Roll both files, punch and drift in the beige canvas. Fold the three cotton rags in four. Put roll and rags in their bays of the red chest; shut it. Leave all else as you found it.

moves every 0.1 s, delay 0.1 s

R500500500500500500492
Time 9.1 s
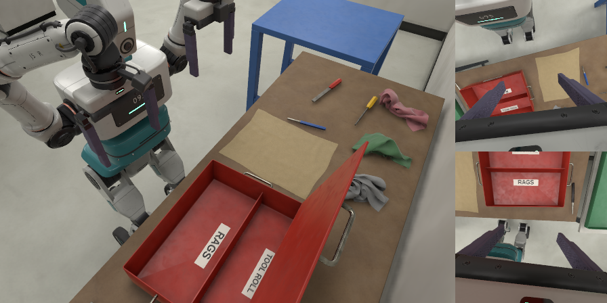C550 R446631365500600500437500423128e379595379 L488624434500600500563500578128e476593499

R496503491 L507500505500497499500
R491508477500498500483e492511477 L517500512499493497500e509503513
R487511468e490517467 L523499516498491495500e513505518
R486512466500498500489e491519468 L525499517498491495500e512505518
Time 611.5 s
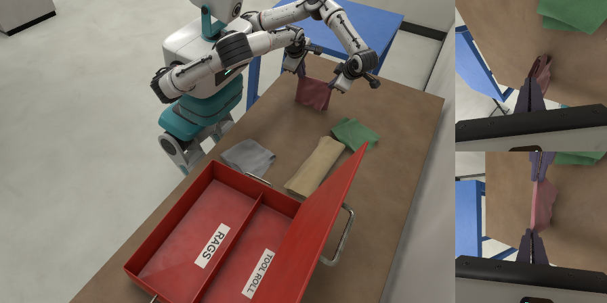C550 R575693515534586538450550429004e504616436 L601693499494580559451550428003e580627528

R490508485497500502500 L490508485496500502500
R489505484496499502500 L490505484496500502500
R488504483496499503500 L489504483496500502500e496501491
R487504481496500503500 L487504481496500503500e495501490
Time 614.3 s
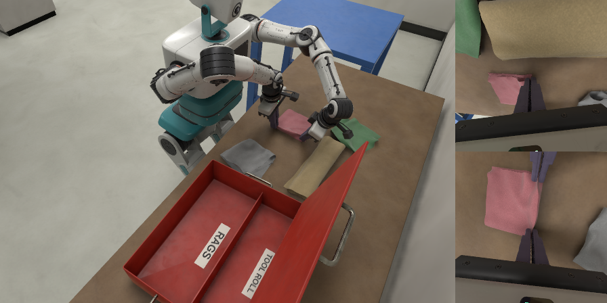C550 R547724475518597514444522420004e493616420 L573724458480590538445522419003e572647504

R498500498 L498500497
R498499498 L498499497
R498496497499500501500 L497497497499501501500
R498491497498500502504 L497493497497500502504
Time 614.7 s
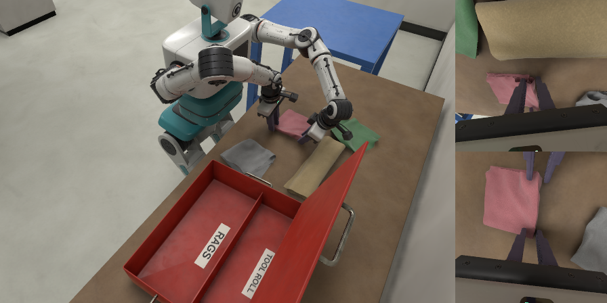C550 R546724473518597514444522420024e492616419 L572724456479590538445521419024e571648503

R498485498497500502500e495492504 L498488497496500502500
R498481498497500503500e494491505 L498484497497500502500
R498483497497500503500e495493504 L498482497497500502500
R498488495497501502508e497495503 L499483498497500502504
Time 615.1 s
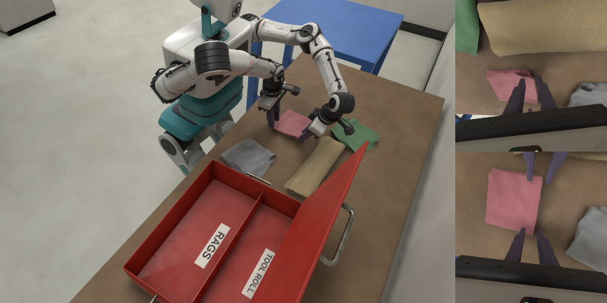C550 R545717472514598510444516419028e490613420 L571718455477591533445516418028e572645505

R496493493497503503500e497497501 L501483501497499500500
R494497490498505503506 L502483503497497499500
R492500484498505503500 L505482506496496498500
R489500479498505504506 L507482510496497498503
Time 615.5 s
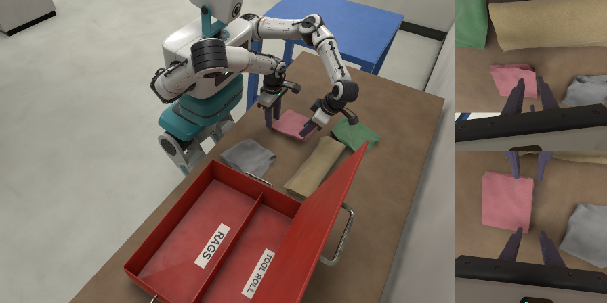C550 R543715468511599506439511422042e488611420 L572711456476593528447512416032e574640509

R488500476498506504500 L509482513497497498500e507481522
R487500474498506504506 L510481514497497498500e505480523
R486500473498505504500 L510481515497497497500
R485500472498505504506 L510483516497496497504
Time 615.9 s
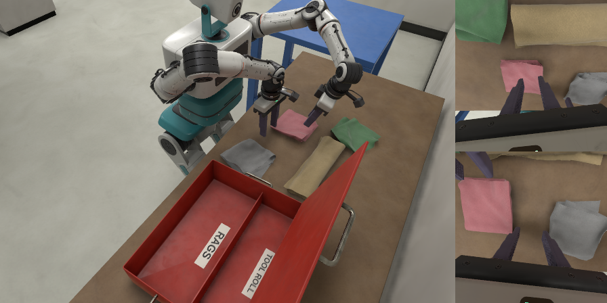C550 R538715457505600502432505427054e483611416 L576702461479595521451509413035e577631519

R486500473498505504500e486498492 L510484515497496498500
R488500476498506504506e489498496 L510485513497497498500
R490499480497506504500e492500496 L508488511497497498500
R492499485497505504500e496504494 L506491508497497498500
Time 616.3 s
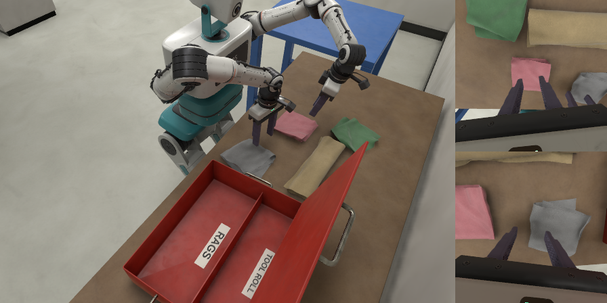C550 R532715446499600499426499433066e477611412 L580695468482597515456506410039e580625530

R496500491 L504495504
L501499502
R500500499500501500500 L500500501500500500500
hold
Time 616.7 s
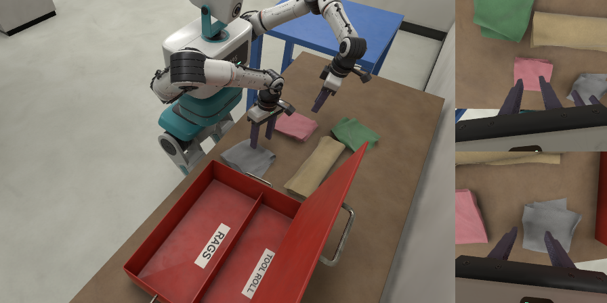C550 R530714443497600498424496435066e475613410 L581694469483598513458505409039e580623535

hold
R500507501
R501514502500501499497
R501518502e509510494
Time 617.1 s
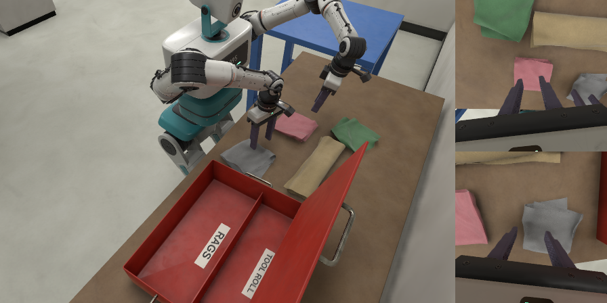C550 R530716443497600498423496436066e476613410 L581694469483598513458504409039e580623535

R500519502501501500500e509515490
R500518502501502499500e507512493
R501515501
R500511501
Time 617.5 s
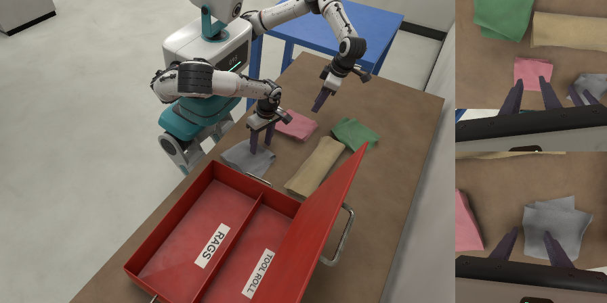C550 R530724444498600499421497438063e480618407 L581694469483598513458504409039e580623535

R500508501
R500505500
hold
R500502500501500500491
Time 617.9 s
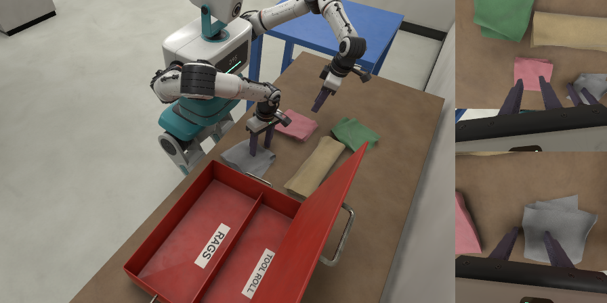C550 R530727444498600498421497438063e481619407 L581694469483598513458504409039e580623535

hold
hold
hold
R501502500500500499492
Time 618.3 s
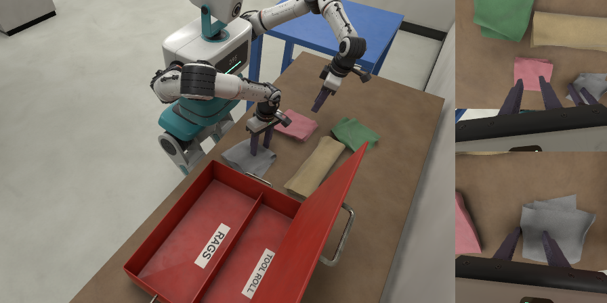C550 R530727444497600499421497438054e481619407 L581694469483598513458504409039e580623535

R499502499
R498502498501500500490e496505494
R497502497501500500490e496506492
R497502497501500500493
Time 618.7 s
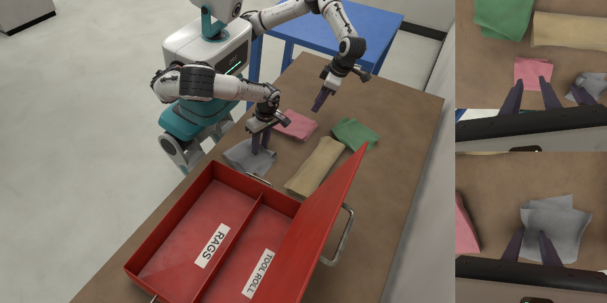C550 R530727443498600499421497438036e481620406 L581694469483598513458504409039e580623535

R496502497
R496502497500500500491
R495502496
R495502496500500500490e494506493
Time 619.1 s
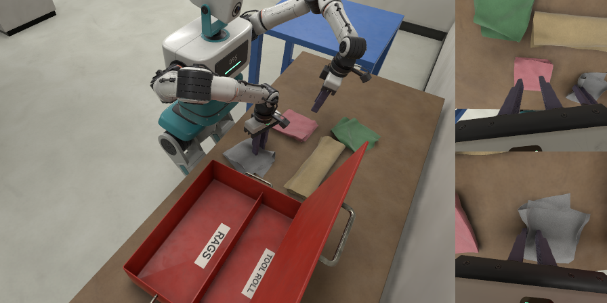C550 R529727442498600499421498438021e479620404 L581694469483598513458504409039e580623535

R495502496500500500490
R495502496500500500494
R495502496500500501494
R494501496500500501494
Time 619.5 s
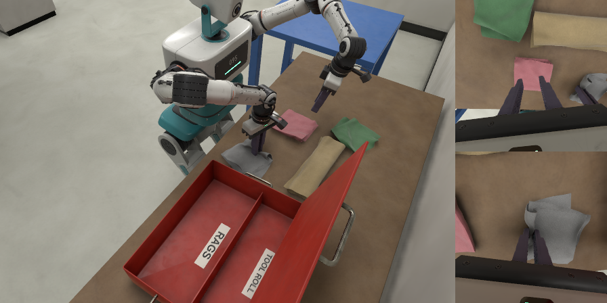C550 R527727441499600499421498438012e476622402 L581694469483598513458504409039e580623535

R494501496
R494501495e493506493
Re495509491
R498500498
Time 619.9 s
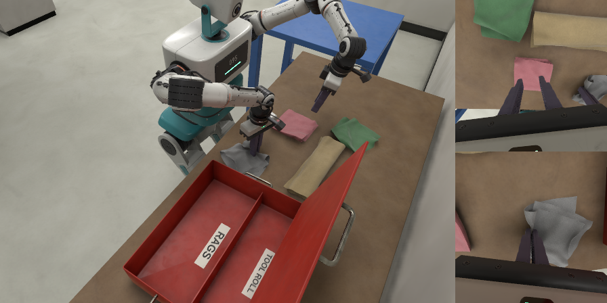C550 R525727440498600499422498438004e474623400 L581694469483598513458504409039e580623535

hold
R499499500
R499494500
R498488499
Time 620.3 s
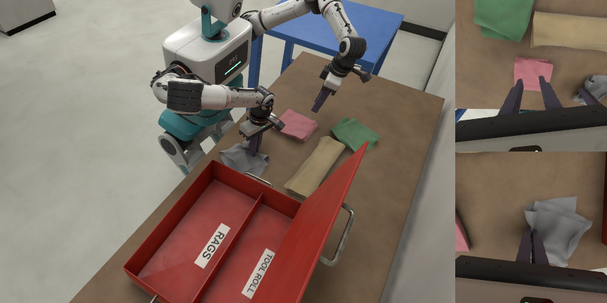C550 R524726439498600499421498438004e473624399 L581694469483598513458504409039e580623535

R498484498
R498482498
R498482498
R498483499
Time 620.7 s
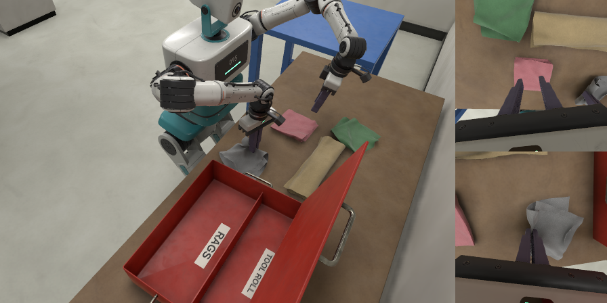C550 R524719438498600499421498438004e469622399 L581694469483598513458504409039e580623535

R498485499
R499488499
R500494500
R500498500
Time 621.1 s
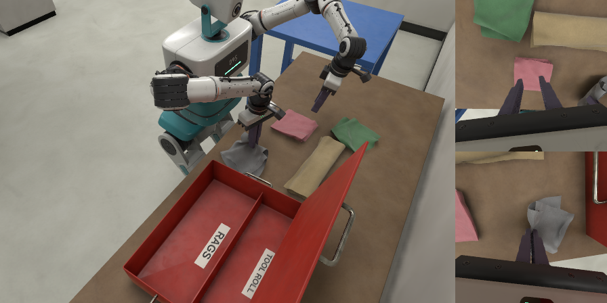C550 R523713438498600499421498438004e466621399 L581694469483598513458504409039e580623535

hold
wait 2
R502506501
R504511503
R506515504
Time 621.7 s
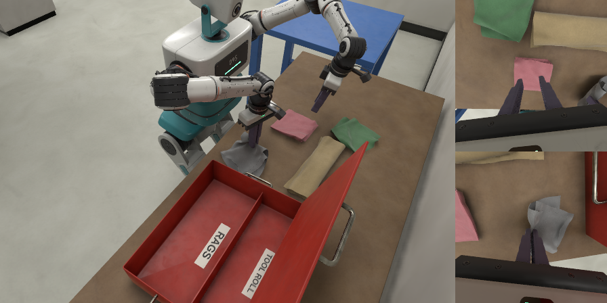C550 R523714438498600499422498438004e466621399 L581694469483598513458504409039e580623535

R506517505
R506517505
R506515505
R505513505
